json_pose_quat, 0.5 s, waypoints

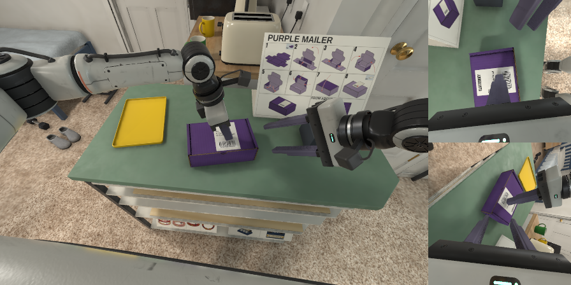R 458 -112 145, 42 58 -70, 55 45 70, 60. L 499 12 87, 12 -29 -95, -96 -28 -3, 0. Base. Head 8 52. Camera 144 10 503, 61 8 -79, 13 -99 0
{"right": {"position": [0.458, -0.112, 0.145], "rotation": [0.086, 0.361, 0.848, 0.379], "gripper": 0.060}, "left": {"position": [0.499, 0.012, 0.087], "rotation": [0.081, 0.788, -0.595, 0.135], "gripper": 0.000}, "base": [0.000, 0.000, 0.000], "head": [0.131, 0.908]}

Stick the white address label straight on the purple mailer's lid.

{"right": {"position": [0.458, -0.112, 0.144]}, "left": {"position": [0.485, 0.007, 0.095], "rotation": [0.082, 0.788, -0.595, 0.135], "gripper": 0.001}}
